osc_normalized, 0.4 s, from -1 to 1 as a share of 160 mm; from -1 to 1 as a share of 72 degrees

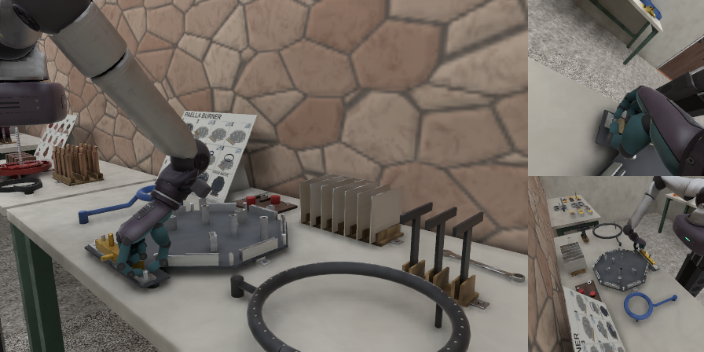R 254 -267 843, 0 -1 -100, -99 -17 0, 2, tips 19 33 106, 18 57 109, 6 44 65, -10 41 58, -21 41 53. Base. Camera 157 -1024 1189, 41 89 -22, 91 -42 -2

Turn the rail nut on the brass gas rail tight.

[0.008, 0.002, -0.001, 0.006, 0.001, -0.357, 1.00, 0.007, 0.013, -0.012, 0.007, -0.013, -0.019, 0.000, 0.006, -0.006, 0.000, 0.000, 0.000, -0.001, 0.002, -0.009, 0.000, 0.000, 0.000]
